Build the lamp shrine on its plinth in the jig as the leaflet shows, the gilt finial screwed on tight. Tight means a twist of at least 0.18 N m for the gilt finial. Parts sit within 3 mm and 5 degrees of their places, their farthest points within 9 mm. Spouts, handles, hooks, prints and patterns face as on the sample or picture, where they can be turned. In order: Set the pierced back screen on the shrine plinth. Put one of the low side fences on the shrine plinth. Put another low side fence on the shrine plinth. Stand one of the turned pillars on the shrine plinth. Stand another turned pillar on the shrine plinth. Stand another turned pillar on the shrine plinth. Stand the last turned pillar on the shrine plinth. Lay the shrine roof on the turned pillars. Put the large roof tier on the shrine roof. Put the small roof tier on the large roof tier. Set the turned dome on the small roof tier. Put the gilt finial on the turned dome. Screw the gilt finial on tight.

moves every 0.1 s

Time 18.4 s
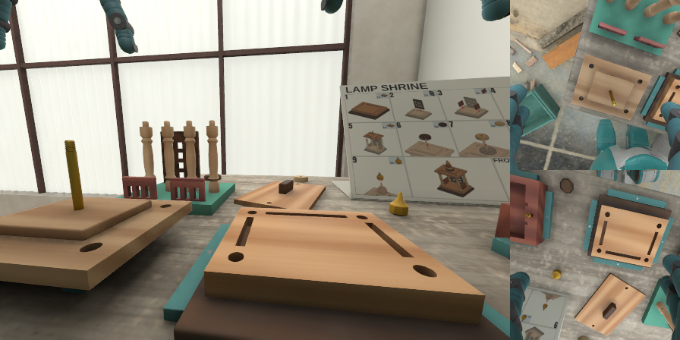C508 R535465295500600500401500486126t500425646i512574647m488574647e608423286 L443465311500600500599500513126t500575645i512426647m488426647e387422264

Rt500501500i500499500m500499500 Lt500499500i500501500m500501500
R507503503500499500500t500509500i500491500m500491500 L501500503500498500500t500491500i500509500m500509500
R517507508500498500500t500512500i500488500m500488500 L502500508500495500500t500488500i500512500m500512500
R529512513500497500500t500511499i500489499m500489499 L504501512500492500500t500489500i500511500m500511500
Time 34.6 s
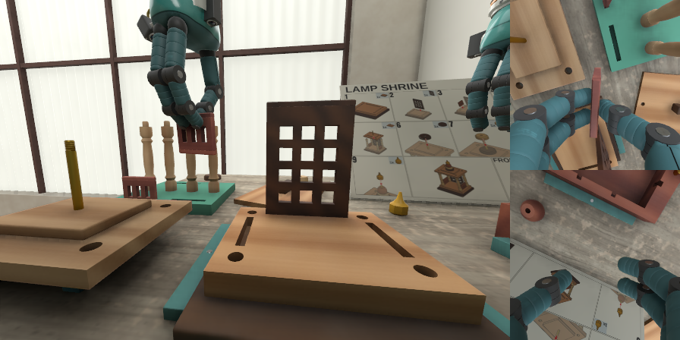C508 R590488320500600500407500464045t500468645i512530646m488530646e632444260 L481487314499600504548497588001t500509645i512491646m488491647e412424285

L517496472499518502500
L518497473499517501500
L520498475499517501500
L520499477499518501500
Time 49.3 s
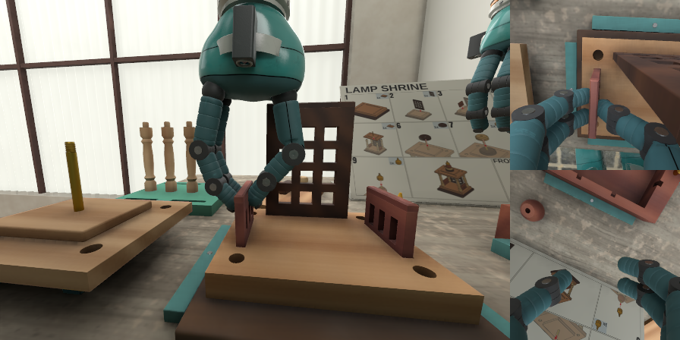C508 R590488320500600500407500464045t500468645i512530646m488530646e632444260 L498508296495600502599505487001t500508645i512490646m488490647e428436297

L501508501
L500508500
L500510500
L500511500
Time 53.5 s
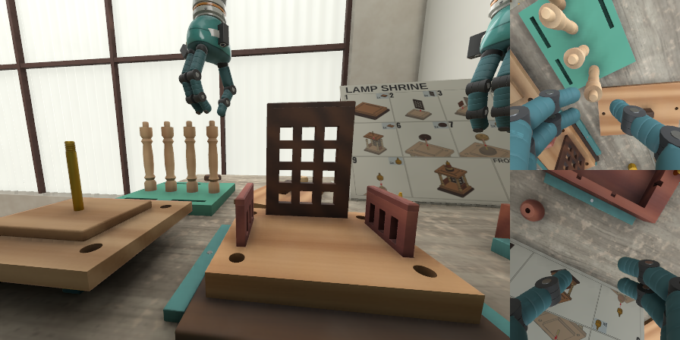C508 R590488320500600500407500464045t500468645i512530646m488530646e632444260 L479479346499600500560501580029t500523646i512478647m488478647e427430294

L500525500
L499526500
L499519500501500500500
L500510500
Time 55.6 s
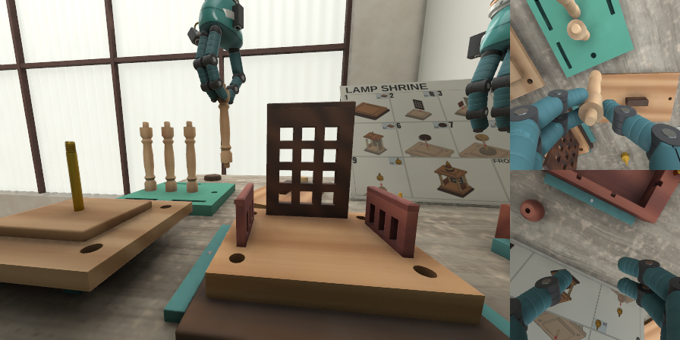C508 R590488320500600500407500464045t500468645i512530646m488530646e632444260 L488473341499600500554500584012t500514645i512485646m488485647e433425293

L542493477500490501500
L543498476500490501500
L543502475499489500500
L543504476499489499500
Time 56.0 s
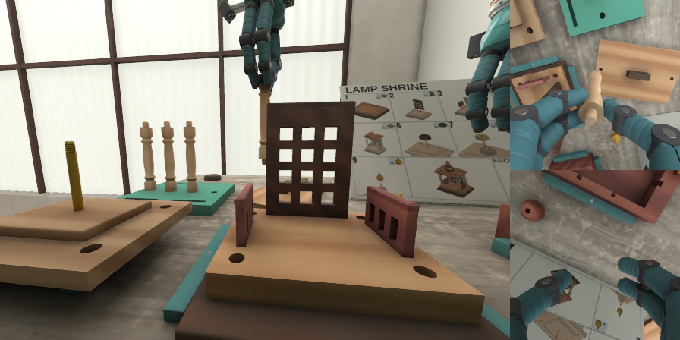C508 R590488320500600500407500464045t500468645i512530646m488530646e632444260 L507471330498600499539501592012t500514645i512485646m488485647e445422291

L542505476499489499500
L542506475500490500500
L541508473500490500500
L538510471499489500500e528496491
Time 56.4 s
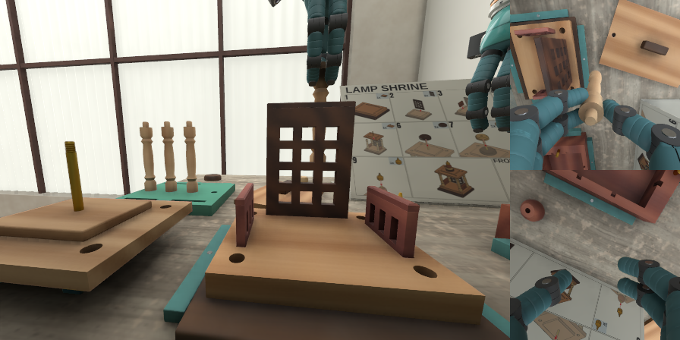C508 R590488320500600500407500464045t500468645i512530646m488530646e632444260 L525474319499600499524501597012t500514645i512485646m488485647e458422289

L529512471499490500500
L518514472500492500500
L505513478500495500500
L496510487
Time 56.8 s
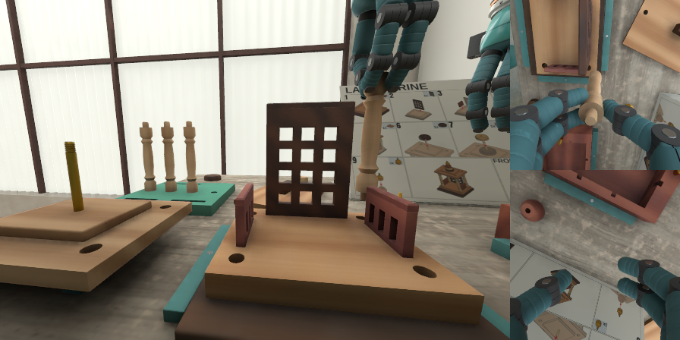C508 R590488320500600500407500464045t500468645i512530646m488530646e632444260 L534479308498600498513502599012t500514645i512485646m488485647e463420287

L495505495t500481491i500515494
hold
Lm500518492
L500500500
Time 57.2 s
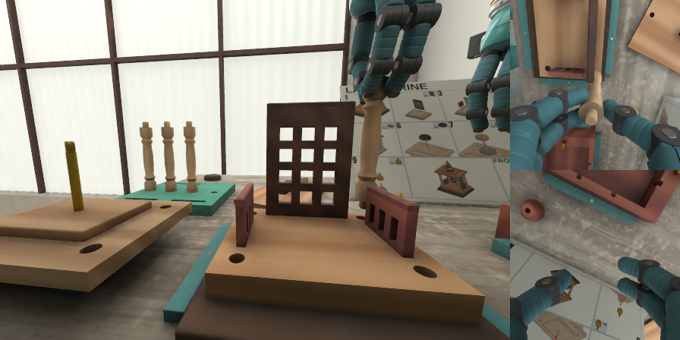C508 R590488320500600500407500464045t500468645i512530646m488530646e632444260 L533481306499600498512502599012t500514645i512485646m488485646e461419287

L499501499
L497503497
L496504495
L497504496
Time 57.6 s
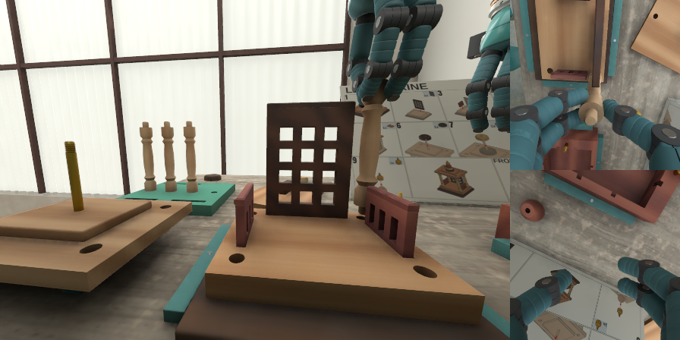C508 R590488320500600500407500464045t500468645i512530646m488530646e632444260 L531482304499600498512502599012t500514645i512485646m488485646e460419287

L499504499
L500506500
L500506500
L500504500
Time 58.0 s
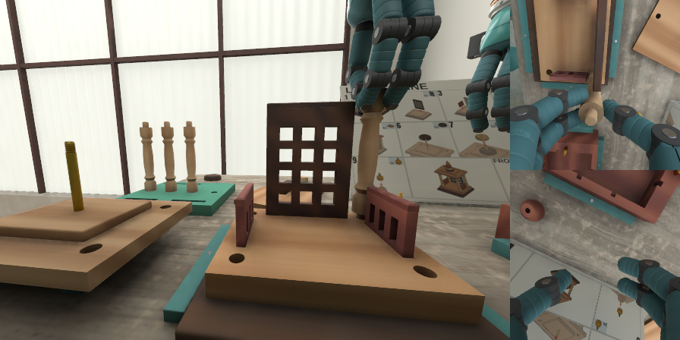C508 R590488320500600500407500464045t500468645i512530646m488530646e632444260 L531484304499600498512502599012t500514645i512485646m488485646e460420288

hold
hold
hold
L500503501
L500506501
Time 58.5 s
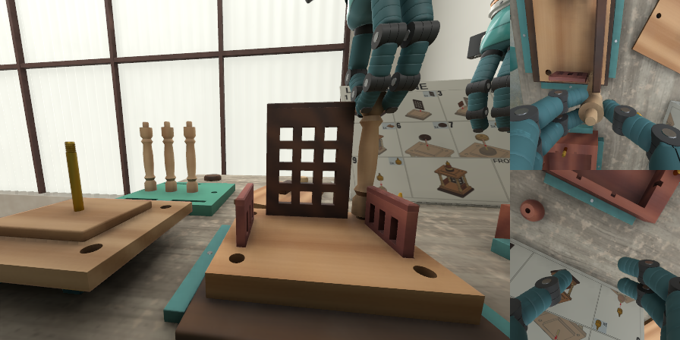C508 R590488320500600500407500464045t500468645i512530646m488530646e632444260 L531485305499600498512502599012t500514645i512485646m488485646e460420288

L500508501
L500508501
L500509501t500480490i500517493m500519492
L500511501t500477488i500519492m500522490
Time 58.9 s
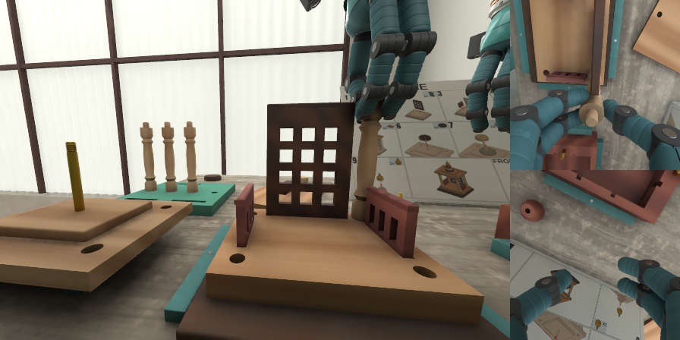C508 R590488320500600500407500464045t500468645i512530646m488530646e633444260 L532487305499600498512502599011t500514644i512486645m488485646e460421289

L500512501t500473485i500521491m500523490
L500510500t500472484i500522490m500524489
L499506500
L499501500
L500501500
L500501500
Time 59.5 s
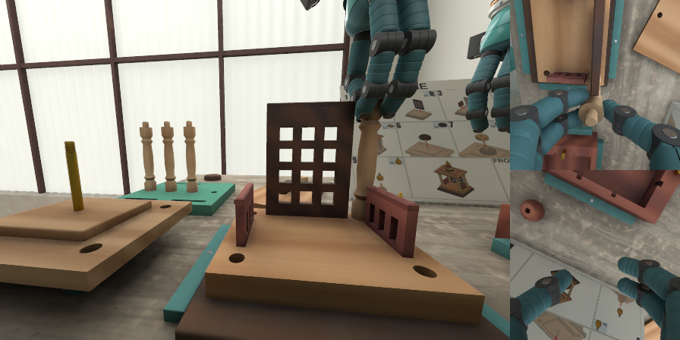C508 R590488320500600500407500464045t500468645i512530646m488530646e632444260 L531486305499600498512502599011t500514644i512486645m488485646e460421289

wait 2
Lt500478489i500517493m500518492
L500500501t500492497i500506498m500506498
Lt500501500i500499500m500499500
Lt500502500i500498500m500498500
L500500500500501500500t500503500i500497500m500497500
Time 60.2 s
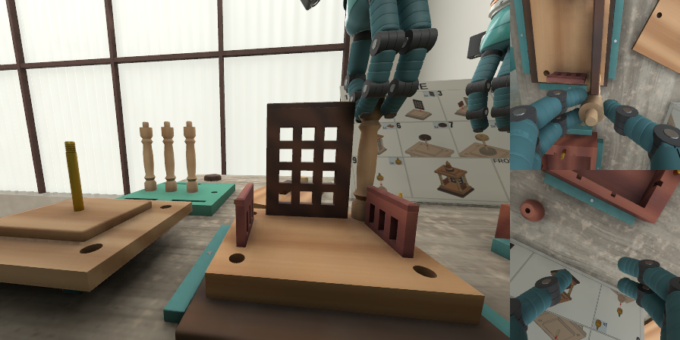C508 R590488320500600500407500464045t500468645i512530646m488530646e632444260 L531486305499600498512502599015t500516645i512484646m488483646e460421289

L500497500t500503500i500496500m500496500
L499486500t500506500i500494500m500494500
L497472502m500496500
L489463508t500504500
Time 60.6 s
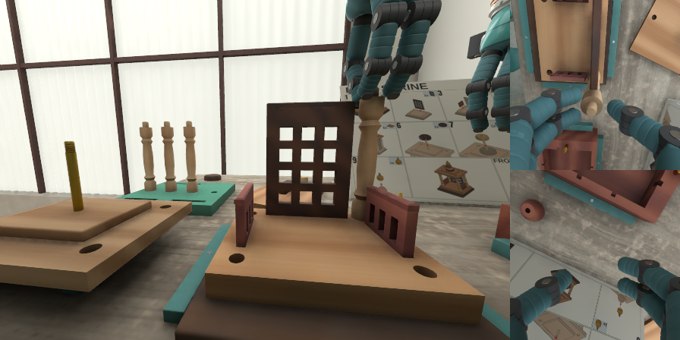C508 R590488320500600500407500464045t500468645i512530646m488530646e632444260 L531480305499600498513502599026t500521645i512479646m488478646e459419287

L478461514
L467469521t500501501i500499501
L460480526t500501501
L456491529501500500500
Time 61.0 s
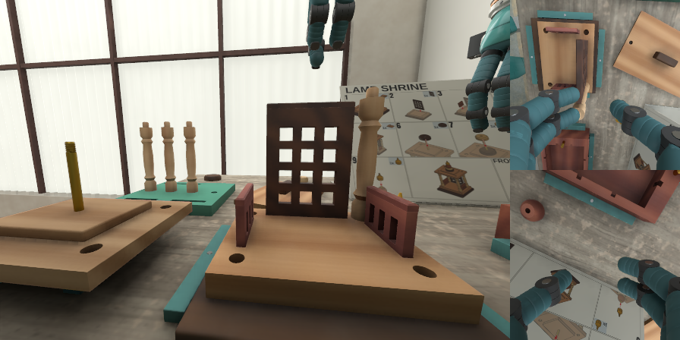C508 R590488320500600500407500464045t500468645i512530646m488530646e632444260 L518467314499600498513502599029t500524645i512477647m488477646e450416287

L455498530
L456503530
L456506530500499500500e472506502
L456508529
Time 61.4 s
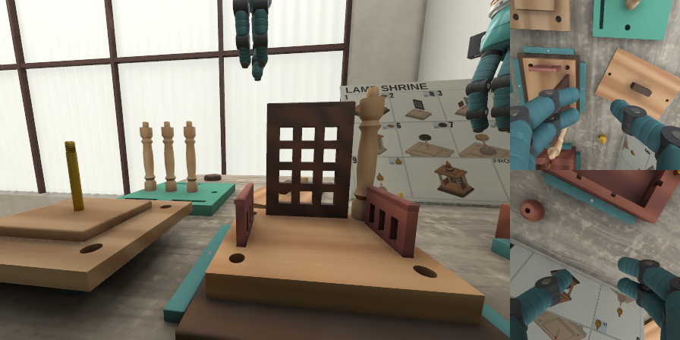C508 R590488320500600500407500464045t500468645i512530646m488530646e632444260 L498467327499600499512501599030t500524646i512477647m488477646e436418288

L456508529
L456510529501500500500
L456511529
L459513527
